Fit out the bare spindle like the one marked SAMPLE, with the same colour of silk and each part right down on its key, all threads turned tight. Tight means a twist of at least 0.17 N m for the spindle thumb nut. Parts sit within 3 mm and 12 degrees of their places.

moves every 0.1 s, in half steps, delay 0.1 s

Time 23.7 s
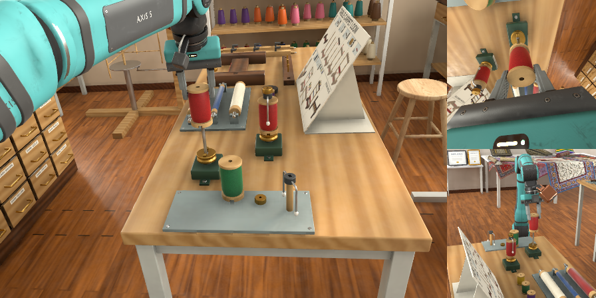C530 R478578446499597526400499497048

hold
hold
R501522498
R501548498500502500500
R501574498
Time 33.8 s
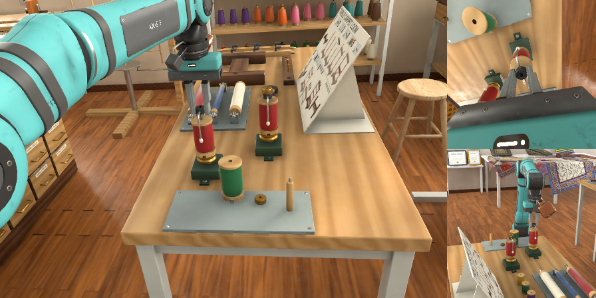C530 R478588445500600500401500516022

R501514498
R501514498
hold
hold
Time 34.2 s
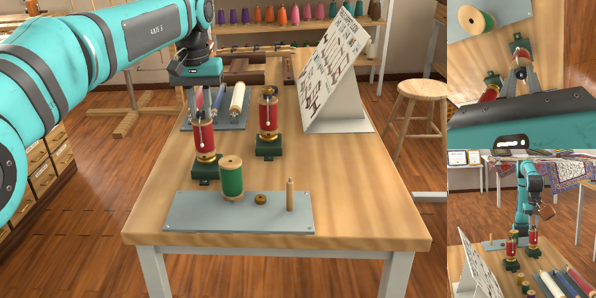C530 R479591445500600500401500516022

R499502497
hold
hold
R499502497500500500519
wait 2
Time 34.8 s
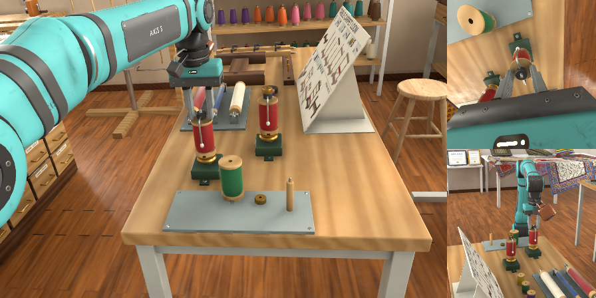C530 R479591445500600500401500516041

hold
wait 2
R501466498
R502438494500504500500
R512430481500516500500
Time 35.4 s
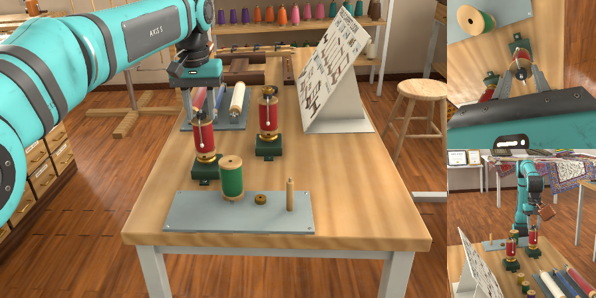C530 R478591445500600500401500516041

R523450468500530500500
R533478459500540500500
R534498455500544500505
R535510453500546500500
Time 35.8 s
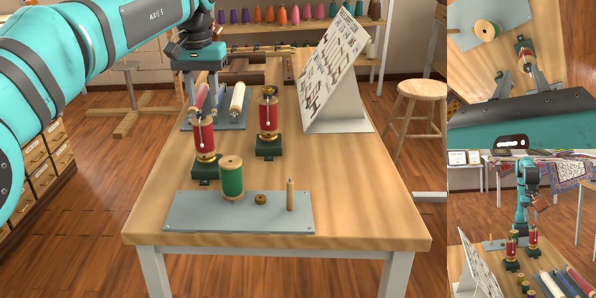C530 R481581442500600500404500527041

R535512453500546500500
R535512453500546500500
R535512453500546500500
R535514453500546500500
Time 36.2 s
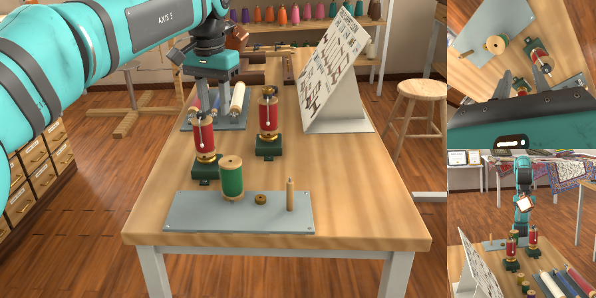C530 R488583433500600500417500556041

R534512455500544500500
R535512453498544499500
R534512455498544499500
R535512453499546497500
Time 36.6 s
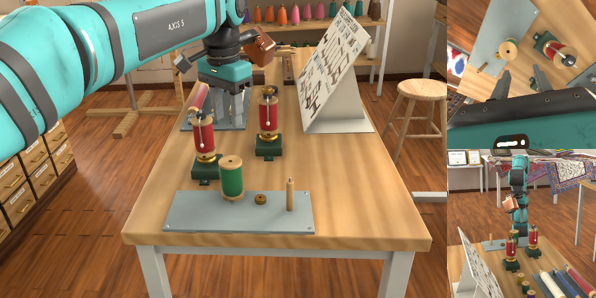C530 R494585426499600501433499574046

R535512453501546498500
R535514453501546498500
R535522453500544500500
R534544455500544500500
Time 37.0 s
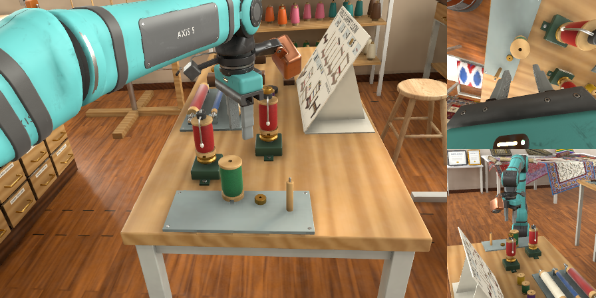C530 R500588418500600500457500590046

R531568458500542500500
R524596466498532499500
R516610476498522499500
R508604486
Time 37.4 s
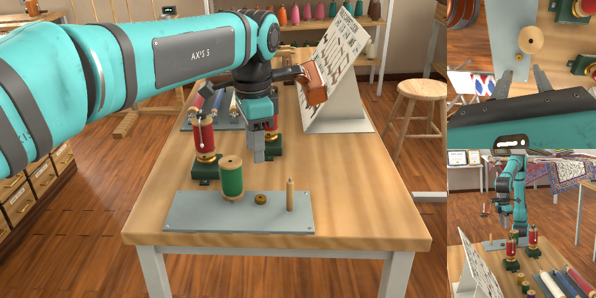C530 R507597411500600500482499598046

R503584493501506498500
R499548497
hold
hold
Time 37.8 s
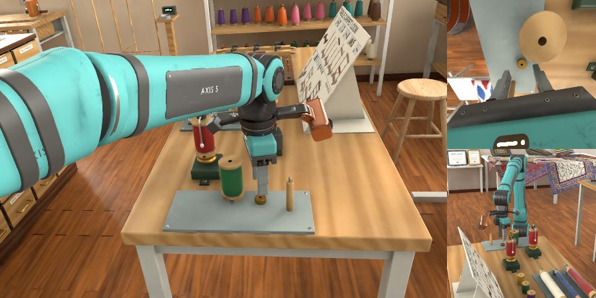C530 R508615408500600500490500599046

hold
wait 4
R496498499
hold
hold
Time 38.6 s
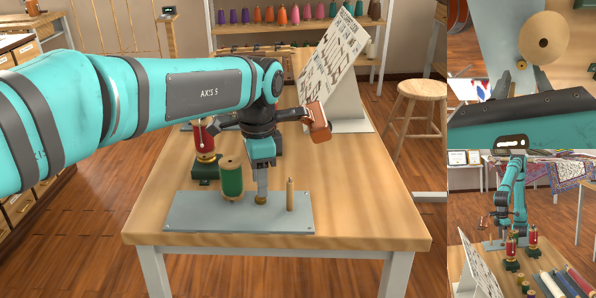C530 R508616408500600500490500599046

hold
R500512500500506500500
R500526500500514500500
R500540500500514500500
R498542499500512500500
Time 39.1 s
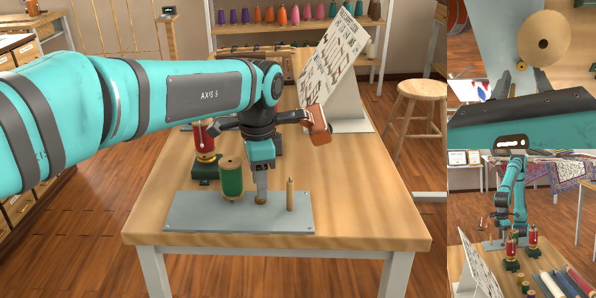C530 R508619409500600500493500600046

R498532499
R498518499
hold
hold
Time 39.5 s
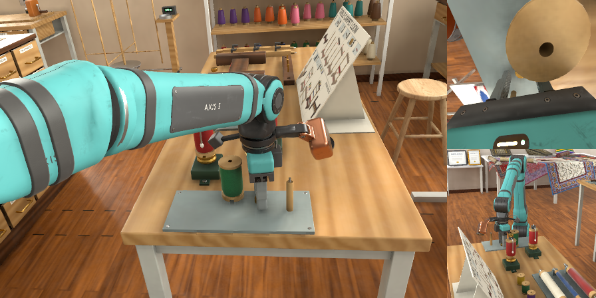C530 R508625409500600500498500600046

hold
R498496499500500500460
R498496499500500500460
R498498499500500500465
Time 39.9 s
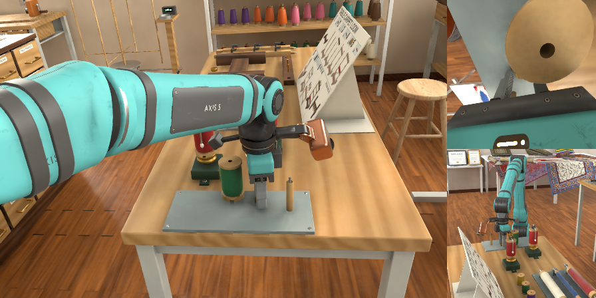C530 R508625409500600500499500600025

hold
R499498497
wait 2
R498468499
R498438499
R495402502500498500500
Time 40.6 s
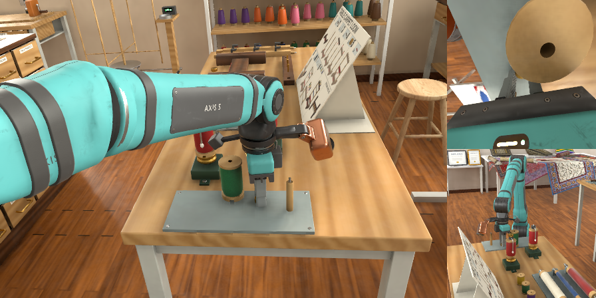C530 R508624409500600500498500600023

R492384505500494500500
R483376517500486500500
R474380529500478500500
R465400542500468500500
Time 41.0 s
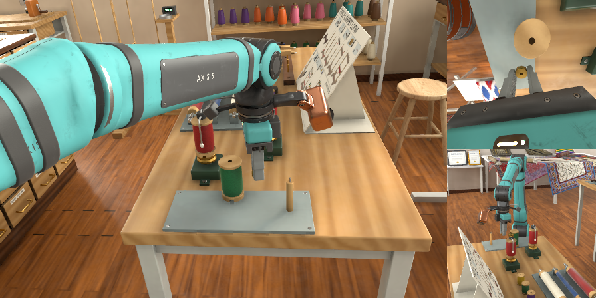C530 R507609409500600500496500600023

R457422550500462500500
R453444555500458500500
R453458557502456501500
R453468557501456503500
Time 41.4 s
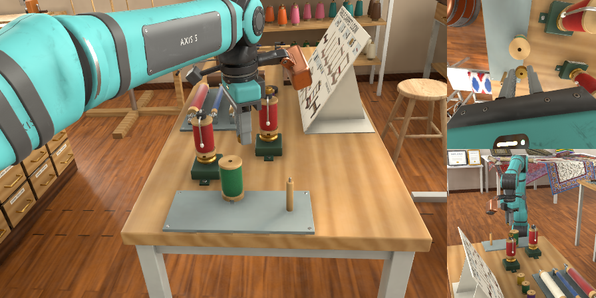C530 R501592417501600500477500597023

R453470557501456503500
R451470556500458500500
R451470556500458500500
R451470556500458500500
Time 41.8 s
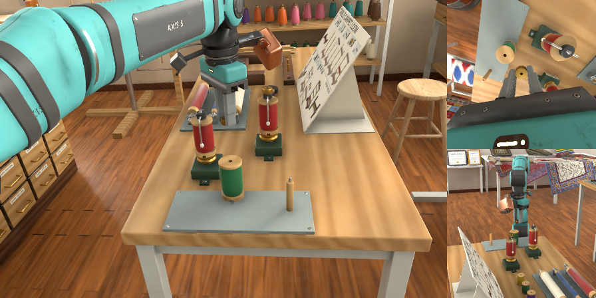C530 R492585429500600500449500586023

R453470555502456501500
R453472555502456501500
R456476554500458500500
R463496541500468500500
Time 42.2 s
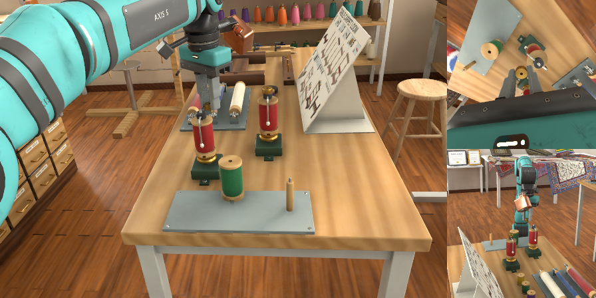C530 R484581439500600500428500569023

R474518529500478500500
R487520512
R494510504
hold
